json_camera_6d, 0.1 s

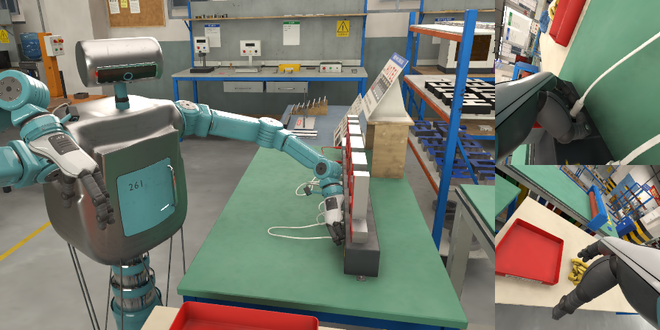R -279 78 685, 3 94 35, 81 18 -55, 96, tips 15 -12 123, 21 106 124, 4 106 125. L 284 231 1205, 37 90 24, 25 -34 91, 11, tips 18 -29 106, 18 -66 108, 7 -43 69. Base. Camera 675, -3 -94 -35
{"right": {"position": [-0.279, 0.078, 0.685], "rotation": [0.583, -0.298, 0.756, 0.812, 0.182, -0.555], "gripper": 0.096, "thumb": [0.015, -0.012, 0.123], "index": [0.021, 0.106, 0.124], "middle": [0.004, 0.106, 0.125]}, "left": {"position": [0.284, 0.231, 1.205], "rotation": [-0.895, 0.276, 0.350, 0.248, -0.344, 0.906], "gripper": 0.011, "thumb": [0.018, -0.029, 0.106], "index": [0.018, -0.066, 0.108], "middle": [0.007, -0.043, 0.069]}, "base": [0.000, 0.000, 0.000]}

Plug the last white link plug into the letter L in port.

{"right": {"position": [-0.279, 0.078, 0.685], "rotation": [0.583, -0.298, 0.756, 0.812, 0.181, -0.555], "gripper": 0.096, "thumb": [0.015, -0.012, 0.123], "index": [0.021, 0.106, 0.124], "middle": [0.004, 0.106, 0.125]}, "left": {"position": [0.276, 0.218, 1.204], "rotation": [-0.899, 0.282, 0.335, 0.231, -0.345, 0.910], "gripper": 0.011, "thumb": [0.018, -0.029, 0.107], "index": [0.017, -0.067, 0.108], "middle": [0.007, -0.043, 0.073]}, "base": [0.000, 0.000, 0.000]}
